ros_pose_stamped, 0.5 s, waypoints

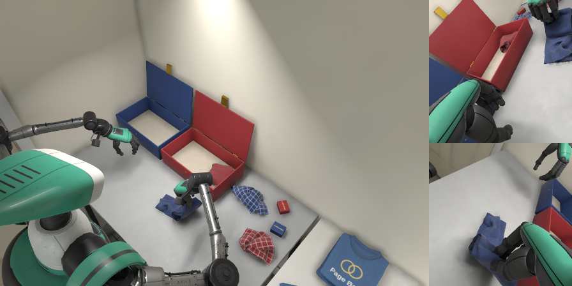R 456 -39 86, 0 -14 -99, -4 99 -14, 2, tips 16 34 126, 23 50 126, 5 51 126, -13 48 122, -28 49 109. L 450 314 135, 1 1 -100, -81 59 0, 36, tips 15 -21 124, 21 -72 125, 4 -72 125, -12 -72 121, -27 -75 109. Base. Camera 0 -621 1205, 50 47 -73, 67 -74 -1
right_pose: {position: {x: 0.4558, y: -0.0394, z: 0.0856}, orientation: {x: 0.018, y: -0.997, z: 0.070, w: 0.001}}
right_gripper: {position: 0.0022}
right_thumb: {thumb_x: 0.0159, thumb_y: 0.0335, thumb_z: 0.1256}
right_index: {index_x: 0.0232, index_y: 0.0501, index_z: 0.1257}
right_middle: {middle_x: 0.0045, middle_y: 0.0514, middle_z: 0.1261}
right_ring: {ring_x: -0.0128, ring_y: 0.0481, ring_z: 0.1220}
right_little: {little_x: -0.0281, little_y: 0.0493, little_z: 0.1088}
left_pose: {position: {x: 0.4500, y: 0.3140, z: 0.1345}, orientation: {x: -0.452, y: 0.892, z: 0.000, w: 0.006}}
left_gripper: {position: 0.0361}
left_thumb: {thumb_x: 0.0151, thumb_y: -0.0212, thumb_z: 0.1243}
left_index: {index_x: 0.0210, index_y: -0.0723, index_z: 0.1252}
left_middle: {middle_x: 0.0036, middle_y: -0.0723, middle_z: 0.1255}
left_ring: {ring_x: -0.0122, ring_y: -0.0724, ring_z: 0.1213}
left_little: {little_x: -0.0271, little_y: -0.0748, little_z: 0.1095}
base: {forward: 0.0000, left: 0.0000, turn_left: 0.000}

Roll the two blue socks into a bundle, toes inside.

right_pose: {position: {x: 0.4488, y: -0.0173, z: 0.0951}, orientation: {x: 0.053, y: -0.990, z: 0.132, w: -0.007}}
right_gripper: {position: 0.0000}
right_thumb: {thumb_x: 0.0185, thumb_y: 0.0672, thumb_z: 0.1106}
right_index: {index_x: 0.0189, index_y: 0.0331, index_z: 0.1182}
right_middle: {middle_x: 0.0049, middle_y: 0.0413, middle_z: 0.1208}
right_ring: {ring_x: -0.0122, ring_y: 0.0466, ring_z: 0.1220}
right_little: {little_x: -0.0280, little_y: 0.0491, little_z: 0.1087}
left_pose: {position: {x: 0.4502, y: 0.3142, z: 0.1346}, orientation: {x: -0.452, y: 0.892, z: 0.000, w: 0.006}}
left_gripper: {position: 0.0362}
left_thumb: {thumb_x: 0.0148, thumb_y: -0.0205, thumb_z: 0.1246}
left_index: {index_x: 0.0210, index_y: -0.0727, index_z: 0.1254}
left_middle: {middle_x: 0.0040, middle_y: -0.0721, middle_z: 0.1256}
left_ring: {ring_x: -0.0122, ring_y: -0.0725, ring_z: 0.1213}
left_little: {little_x: -0.0271, little_y: -0.0750, little_z: 0.1095}
base: {forward: 0.0001, left: 0.0001, turn_left: 0.000}
